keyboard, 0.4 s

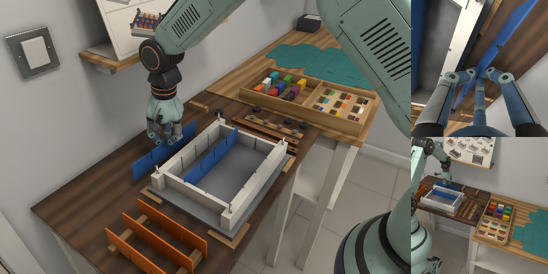R -114 475 599, -7 100 4, -80 -8 59, 0, tips 0 -8 146, 5 5 146, -6 5 145. Base. Camera 554, -1 61 79, 100 2 0

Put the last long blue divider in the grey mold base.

> d28 r67 s5 k1 l1 z22
